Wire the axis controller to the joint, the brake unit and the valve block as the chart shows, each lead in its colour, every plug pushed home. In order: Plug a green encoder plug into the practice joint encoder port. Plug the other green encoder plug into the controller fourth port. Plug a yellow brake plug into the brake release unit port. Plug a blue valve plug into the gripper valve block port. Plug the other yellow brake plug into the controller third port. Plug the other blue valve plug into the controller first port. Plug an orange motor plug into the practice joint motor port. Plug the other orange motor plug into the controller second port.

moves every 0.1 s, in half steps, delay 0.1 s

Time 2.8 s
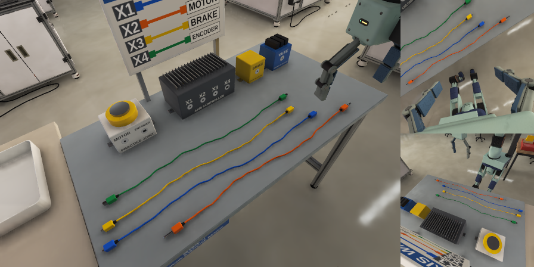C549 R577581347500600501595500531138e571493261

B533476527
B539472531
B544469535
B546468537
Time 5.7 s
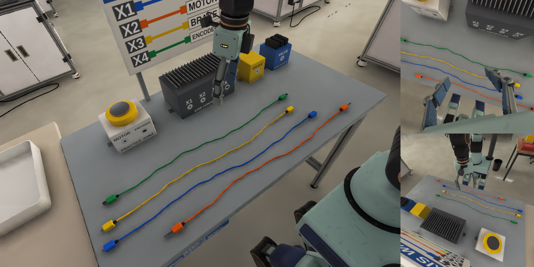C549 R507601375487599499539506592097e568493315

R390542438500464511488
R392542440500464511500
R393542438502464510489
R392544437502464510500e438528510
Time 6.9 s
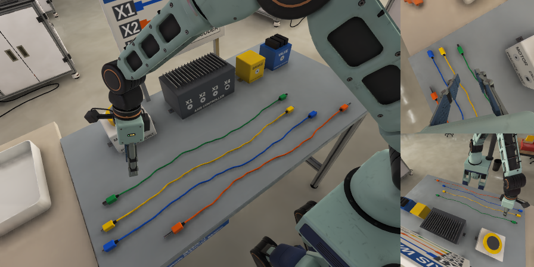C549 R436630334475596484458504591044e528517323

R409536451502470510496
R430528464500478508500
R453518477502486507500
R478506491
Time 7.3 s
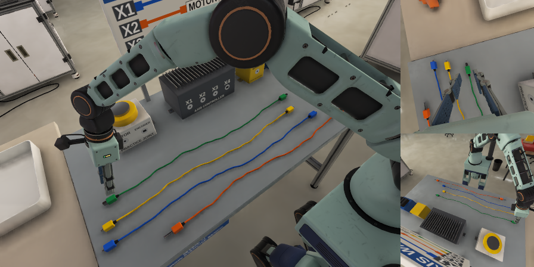C549 R419637324474594480441501581036e516532323

R493502496500498503500
hold
R500500503
R500504500
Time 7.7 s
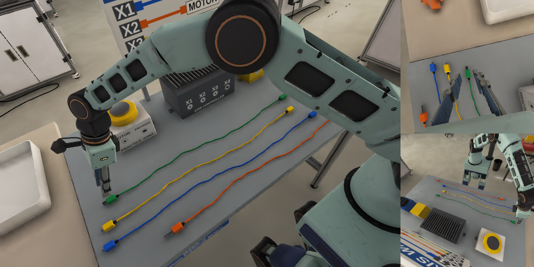C549 R417637323473594480440500580036e514534323

R499526499500504500500
R498552496500508500500
R498560496
R498550496500504500500
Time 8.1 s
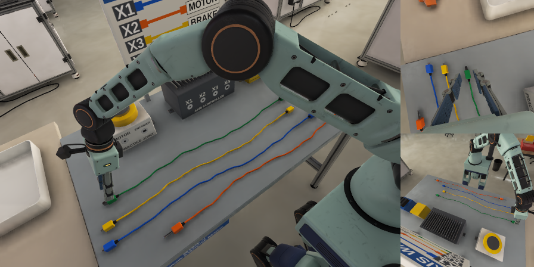C549 R417645323472594480443500582036e513536323

R500542500e489520495
R500534500
R500520500
hold
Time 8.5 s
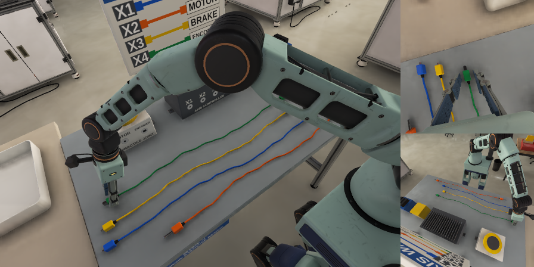C549 R417653322472594481443500583036e510541322

hold
R500500500500500500464
hold
hold
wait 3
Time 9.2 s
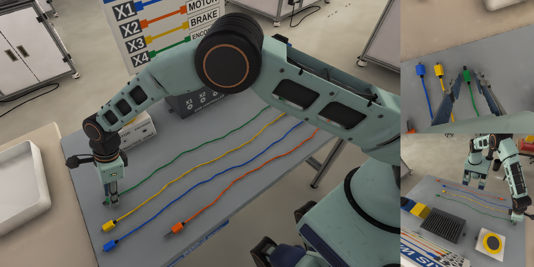C549 R417654322472594481444500583036e510542323

hold
hold
hold
hold
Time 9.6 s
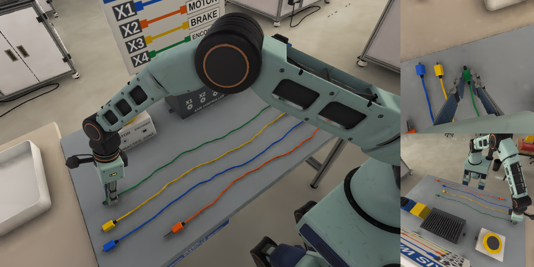C549 R417654322472594481444500583017e510542323

hold
hold
R506478508496514499500
R512458517491530497500
R519442526489542495500
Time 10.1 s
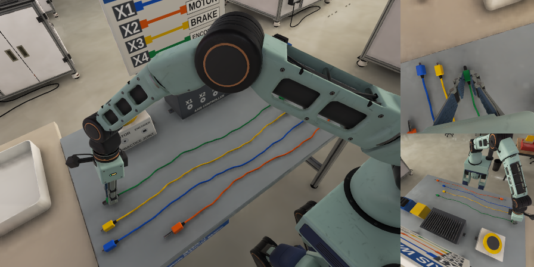C549 R417652323472594481447502585017e510540323

R525442532483550492500
R530456539479554494500
R531474543476554497500
R533488544472554498500
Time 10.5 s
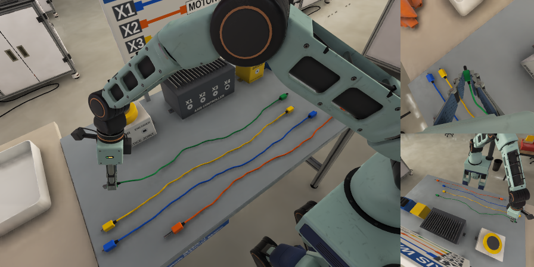C549 R422641329468593480480514597017e517530324

R535496544470550500500
R535498544468548502500
R538498547463548507500
R537498546462544511500
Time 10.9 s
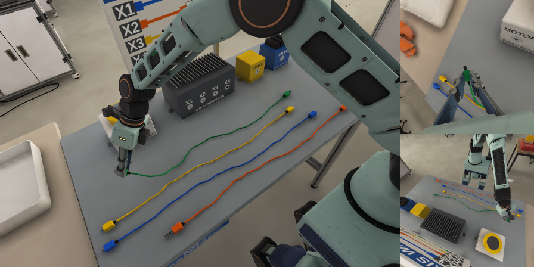C549 R430639339459587474518536592017e525526333

R537500546461542515500e564506587
R538502547460540520500e578518601
R540502545460536525500e591536613
R540502545459534530500e604558620
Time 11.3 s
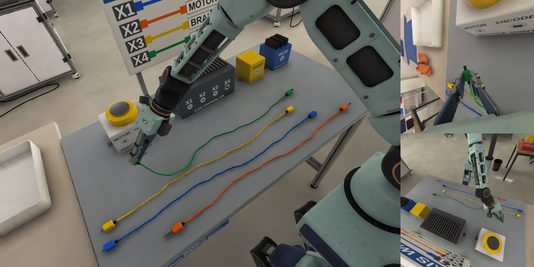C549 R438639349440573467539562567017e539526352

R537502543459530532500e613582617
R534502543460528537500e614606607
R531502543463526539500e605616587
R520506543467522538500e581620565
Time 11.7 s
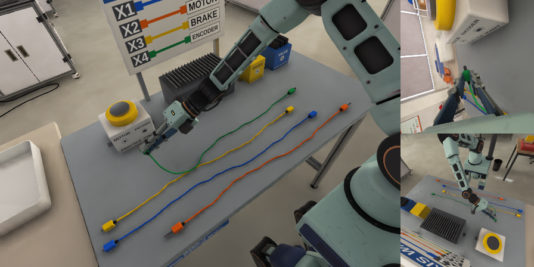C549 R446640359418547466535587536017e562542376

R506512541473516532500
R493518540475514529500
R486518539478512526500
R483518533484510520500
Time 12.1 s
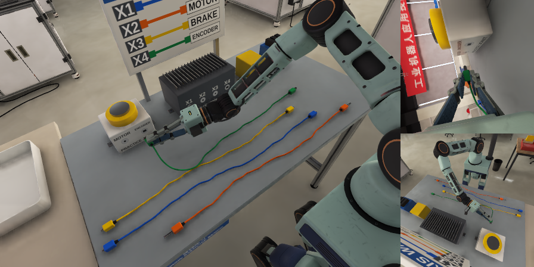C549 R448642368406517471514598512017e574566386

R484516526488508516500
R491510516
hold
R500500500500500500500
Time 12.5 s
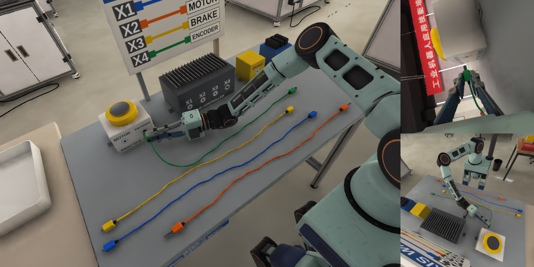C549 R445645374403503475502600502017e573580387

hold
hold
R499506510
R498512520
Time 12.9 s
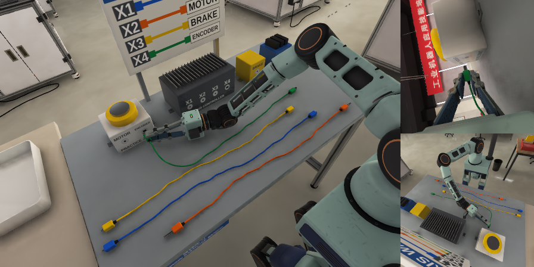C549 R445645374403503475502600502017e573580387

R496516521
R498514517
R497506509
hold
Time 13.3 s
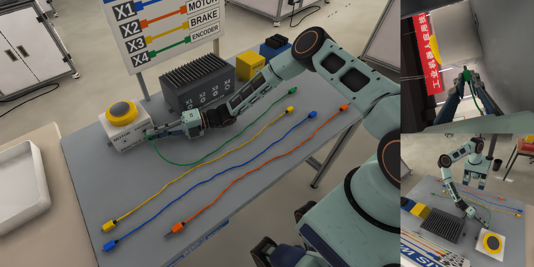C549 R445648378403503475502600502017e571582386

R500500500
hold
hold
R499500504
R495500509
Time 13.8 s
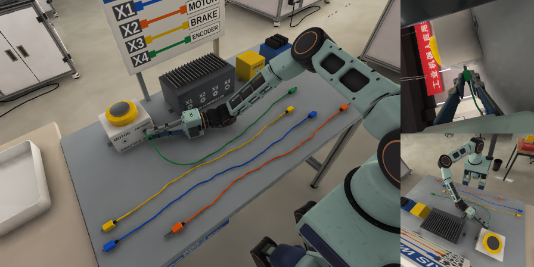C549 R445648379403503475502600502017e571582386

R493502510
R493502510
R495500511
R492500514
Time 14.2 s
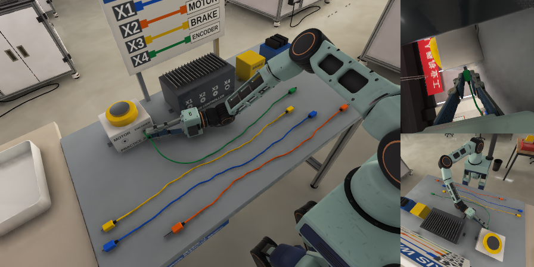C549 R444648380403502475502600502017e570583386

R489500517
R487500520
R484500523
R480500528
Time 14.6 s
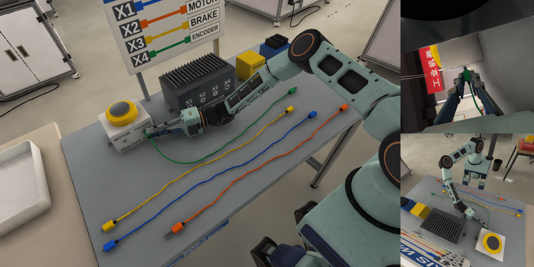C549 R444648380404502473502600501017e569583386

R481500526
R487500520
R487500520
hold
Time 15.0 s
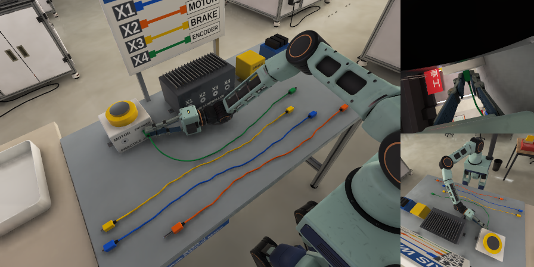C549 R442648382404502473502600502017e567583385

hold
R495500509
R501500499
R503500497
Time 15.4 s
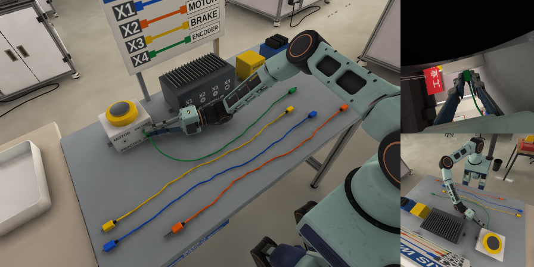C549 R442648382403502474502600502017e568583386

R504500498
hold
hold
R503500500500500500519
R501500501
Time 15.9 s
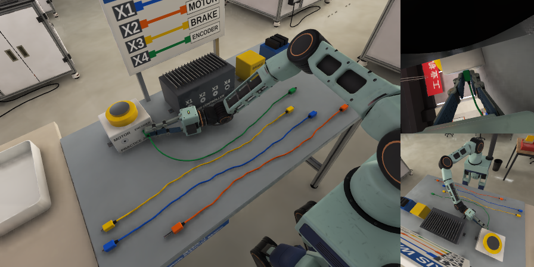C549 R442648382403503475502600502017e569583386

hold
hold
hold
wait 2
R530496500
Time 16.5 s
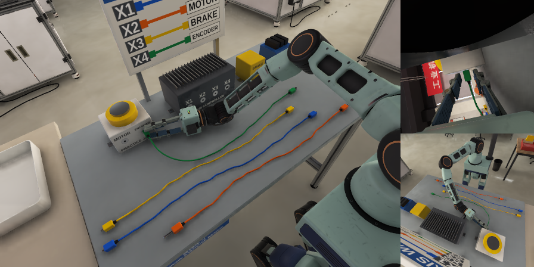C549 R442648382403503475502600502036e569583386

R559488501501500499500
R581466499504504490500
R586448493506506479500
R588438494512508464500
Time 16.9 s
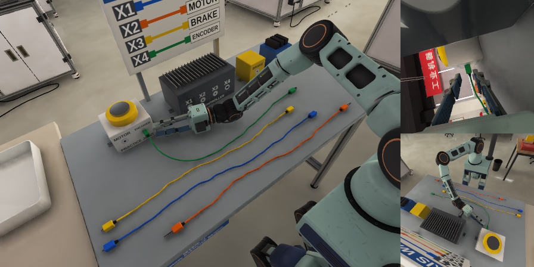C549 R453645382403506477506600503036e578575387

R585444503515510451500
R595464521517514444500
R606486539517516444500
R613498552514516444500
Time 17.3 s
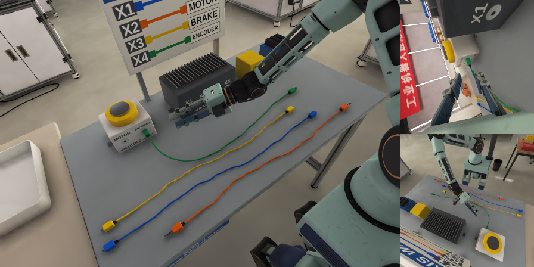C549 R473634384409539488538592511036e591539379

R615502553512518446500
R616502554511522447500
R618502556510526449500
R618502558505528450500
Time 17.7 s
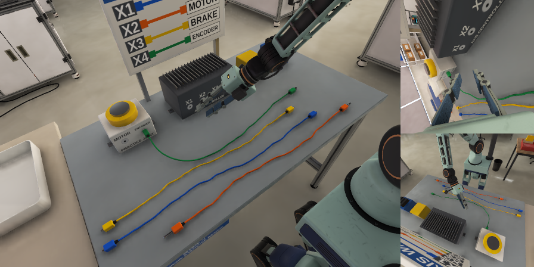C549 R498634394431572505572569510036e587513359

R618502558504530452500
R621504561504534455500
R621504561504536457500
R621504564502540460500
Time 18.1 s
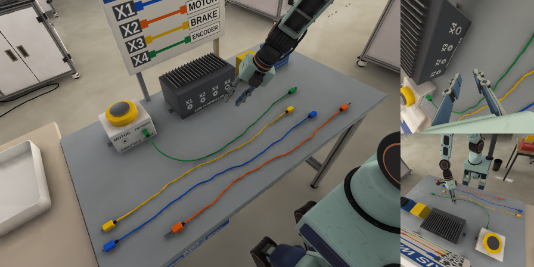C549 R523635406461590520591541494036e574503344

R618504561500542465500
R618506561500546467500
R618506561500548467500
R618506564501550473500
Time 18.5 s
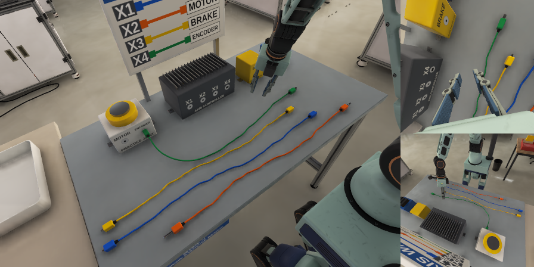C549 R549636419491596527592518465036e560505341

R617506563502554477500
R611506557502552480500
R594506549502546483500
R569504537501534487500
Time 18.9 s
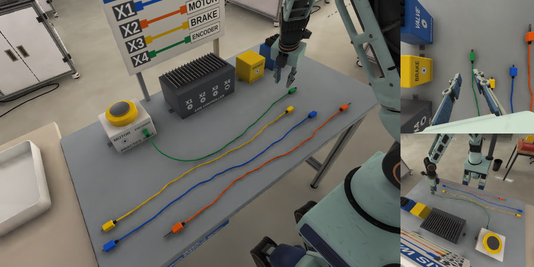C549 R574637432517596524574504432036e548515348

R546502524503522491500
R524500512501510496500
hold
hold
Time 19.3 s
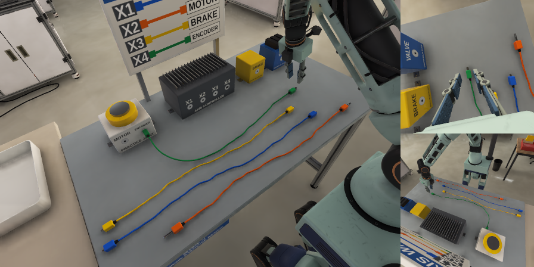C549 R585638438527594520560500420036e545523354

R499502499501500499500
hold
R500500500
R500504500
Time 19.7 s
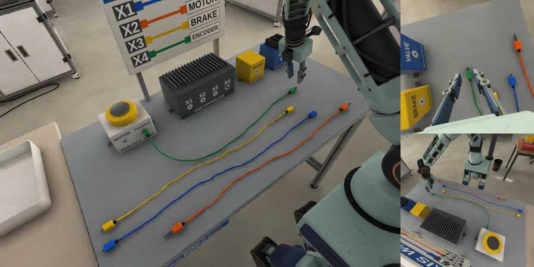C549 R585638438527594521560500420036e545523354

R500526500500502500500
R499552499500504500500
R497556500
R499550499500502500500
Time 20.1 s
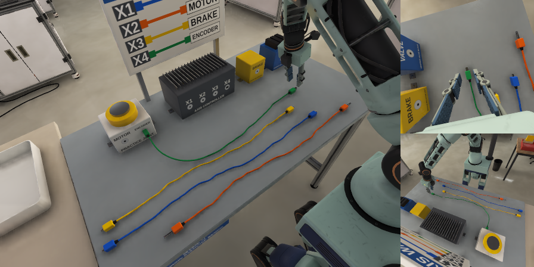C549 R585644438528594520559500419036e544526356

R499542499
R499534499
R500518500
hold
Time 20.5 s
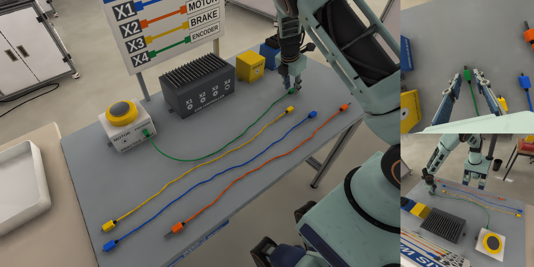C549 R585653437528594520558500419036e543531360

hold
hold
hold
R500500500500500500464
hold
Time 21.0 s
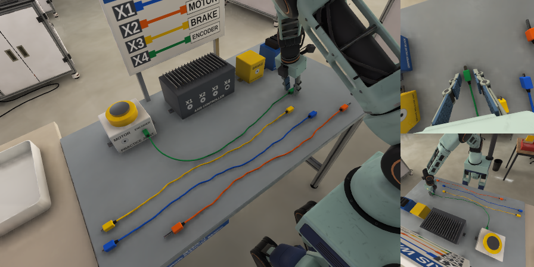C549 R585654437528594520558500419036e543532360

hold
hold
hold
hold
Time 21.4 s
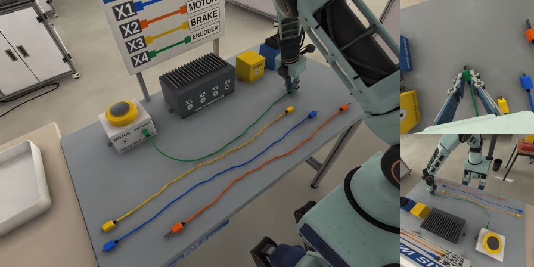C549 R585654437528594520558500419017e543532360

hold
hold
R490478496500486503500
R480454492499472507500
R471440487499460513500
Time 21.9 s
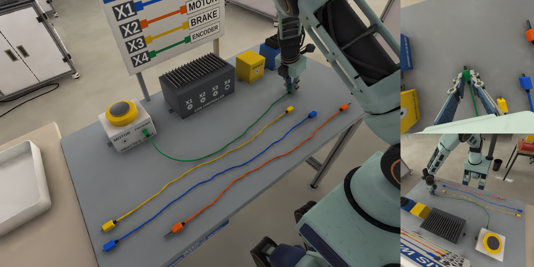C549 R584652437527594521562500421017e544529359

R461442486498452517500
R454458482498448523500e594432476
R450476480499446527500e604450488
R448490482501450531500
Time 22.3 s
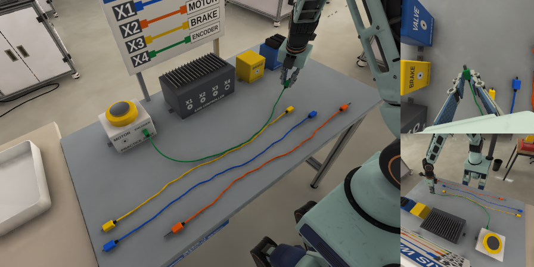C549 R576641434507596527584509446018e560513352

R446496482500452535500
R446498482498454540500
R447498483499456542500
R446500485500460547500
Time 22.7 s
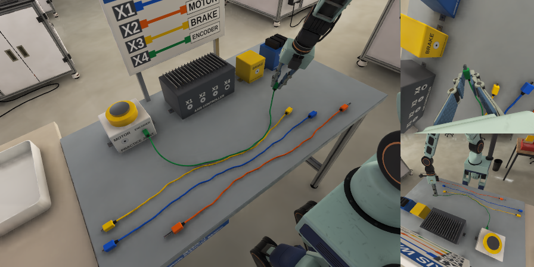C549 R565639430476594524593530479017e582509354

R446500485497464550500
R444502486495468553500
R444502486493472554500
R446504485492474555500
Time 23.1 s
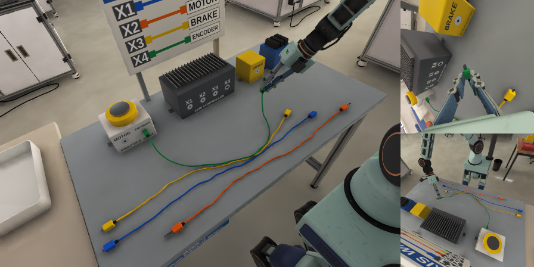C549 R554639426441580511580559503017e601517362

R447504486491476557500
R447506486488480557500
R447508489488482554500
R452510499489486550500
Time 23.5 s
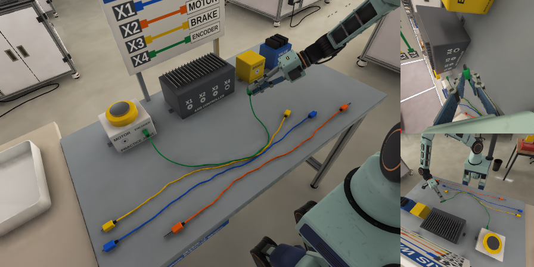C549 R542640423414550492549587510017e614538373

R455514510489488544500
R463518522489490539500
R464518529490492531500
R473518532492496526500
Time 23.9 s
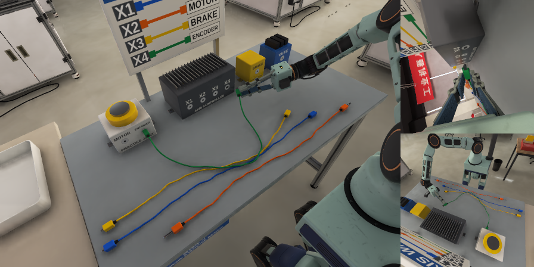C549 R532643425404518479517598506017e616566383

R477516528495496520500
R488510516
hold
R500498500499502501500
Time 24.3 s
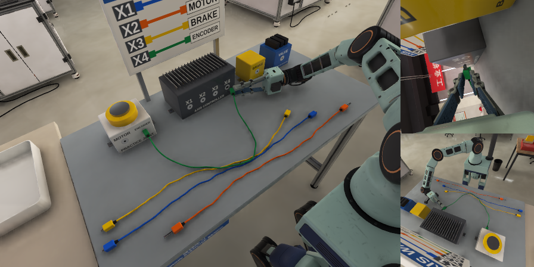C549 R528646431403503475503600502017e610584385

hold
R500500500500500500500
R500500500500500497500
R504498498504500487500
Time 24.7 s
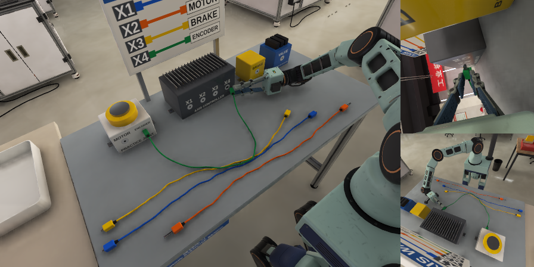C549 R528646431403502476502600501017e610584385

R508496497509498476500
R514492497514496459500
R515492495517496450500
R517490494518496446500
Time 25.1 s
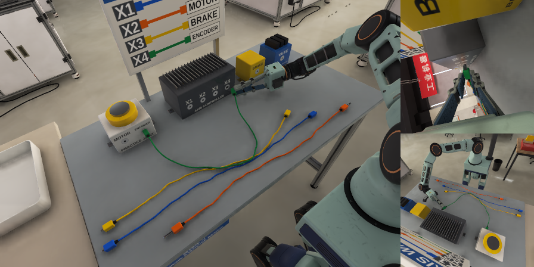C549 R529645430405521476520598507017e610570385

R517490494517496444500
R517492494514498442500
R517492491512502440500
R520492491511504442500
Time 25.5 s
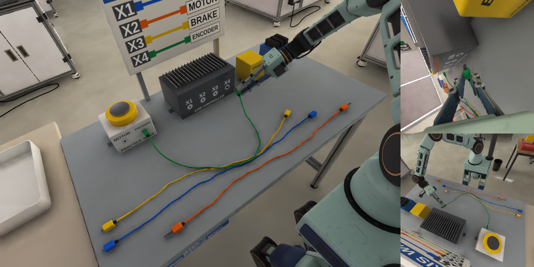C549 R533643429422560479557580519017e601543379

R520494491509506443500
R520496491507510443500
R520496491504514443500
R522496491500518445500
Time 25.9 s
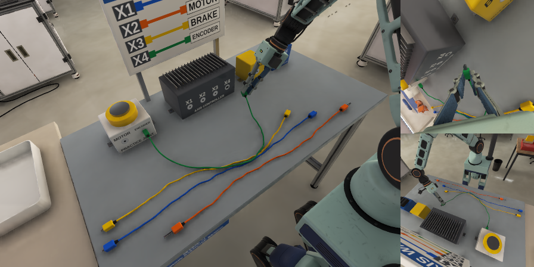C549 R537642427453588488585548519017e583524369

R522500494497522451500
R520508494497522459500
R514516497496520469500
R508526497496518477500
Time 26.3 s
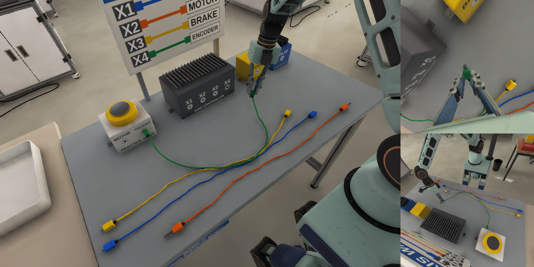C549 R542641425485599492599515505017e566520362

R503536497495514485500
R499538499497512489500
R500536500498510490500
R500522500500506494500
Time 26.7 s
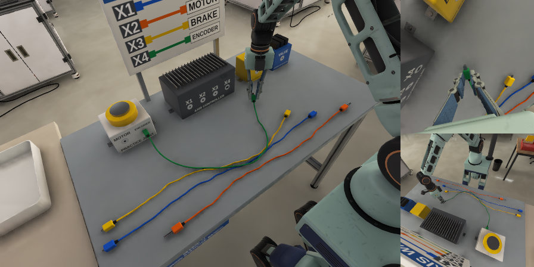C549 R543648425497599490600502493017e558525364

hold
R500500500
hold
R499500499500500500519
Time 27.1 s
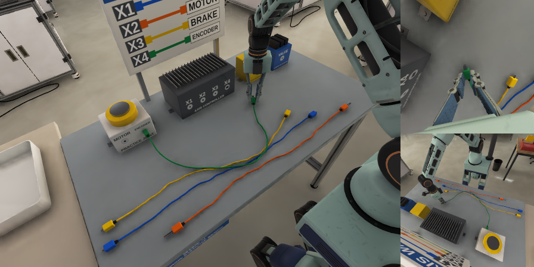C549 R543651425499599490600500490017e556527364

hold
R500500500
hold
hold
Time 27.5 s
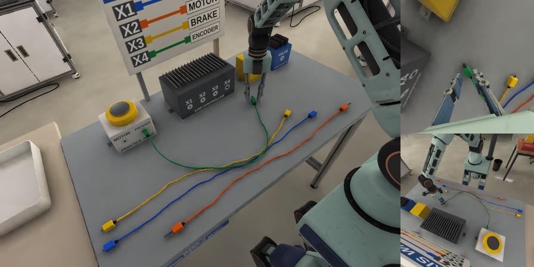C549 R543651425499599490600500490036e556527364

hold
R501504499510496501500
R501506499524490501500
R503506497533486500500
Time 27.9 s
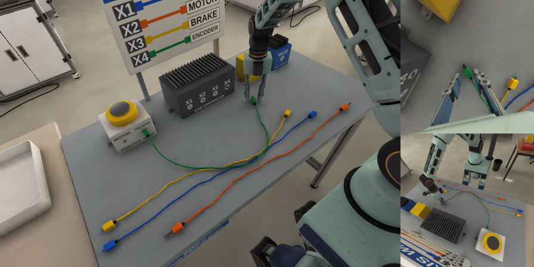C549 R543652425499600495600500492036e556526363

R504506498535484500500
R506508497537482499500
R503508497535484500500
R501506499530488500500
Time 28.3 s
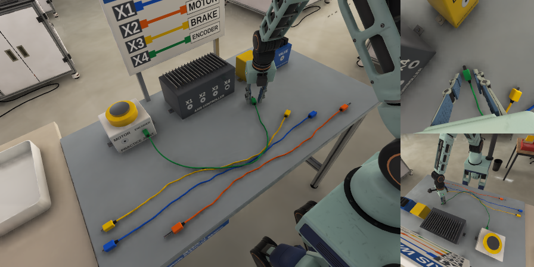C549 R544653424498598521600501505036e556518355

R503504500521492501500
R501502499511494500500
hold
hold
